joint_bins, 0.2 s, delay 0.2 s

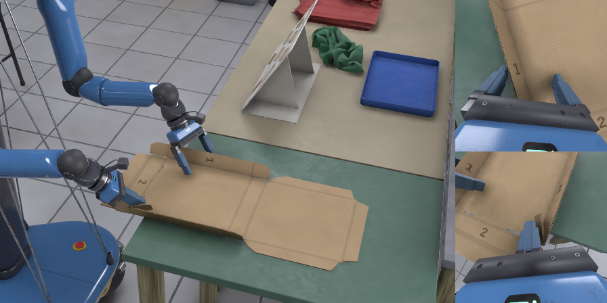R joints -4 -17 118 21 -60 150, 466 -118 817, 62 36 -70, 50 -87 -1, 0. L joints -10 2 103 4 -73 162, 557 117 805, 51 -16 -84, -44 -89 -10, 90. Torso joints 643. Base. Camera 1056 -1324 1999, -22 77 -60, 96 30 3

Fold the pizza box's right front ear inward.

123 143 136 120 106 139 3 128 129 127 128 128 128 244 128 128 128 128
